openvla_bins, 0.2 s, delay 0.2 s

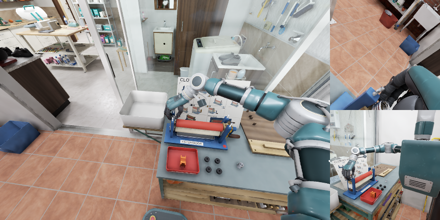R 45 38 608, -2 71 70, -100 5 -8, 15, tips 15 33 124, 21 63 125, 5 61 125, -12 58 122, -28 59 109. Base. Camera 630, 0 -69 -72

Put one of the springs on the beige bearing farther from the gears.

128 128 128 128 128 128 44 127 120 130 128 134 129 128 131 129 128 130 128 128 128 128 128 128 128
